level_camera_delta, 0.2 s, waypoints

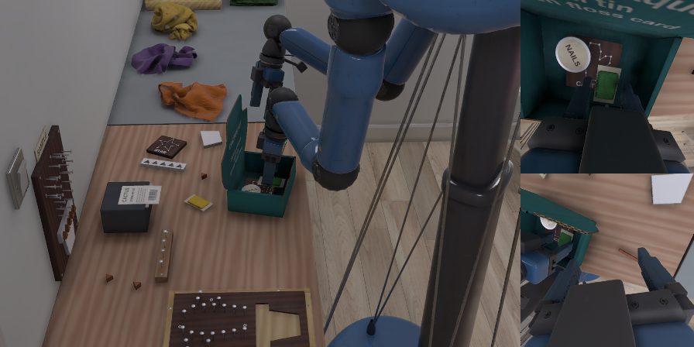R -5 1015 1742, -19 96 -22, -37 14 92, 94. L 15 1124 1590, -14 99 3, 22 0 98, 48. Base. Camera 1173, -1 58 82, 100 1 0

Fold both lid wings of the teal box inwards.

R500500500 L499476493503515501500 B500500500
